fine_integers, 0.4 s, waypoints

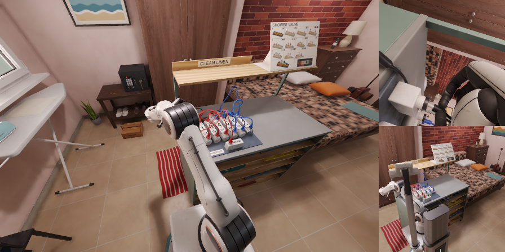R 750 -72 968, -20 -92 -35, 97 -23 7, 0, tips 25 51 154, 27 79 157, 9 64 89, -15 62 79, -32 60 72. Base. Head -15 43. Camera 23 136 1542, 71 -19 -68, -26 -97 0
74970,-7235,96828,16806,12624,-11047,0,2519,5141,15428,2746,7868,15695,944,6368,8872,-1460,6181,7908,-3152,5964,7216,0,0,0,-2617,7505

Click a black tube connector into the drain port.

74981,-6995,96618,16342,12091,-11520,0,2719,6391,14828,2846,6768,15095,941,6366,8882,-1479,6193,7861,-3100,5952,7168,-2,0,0,-2615,7505
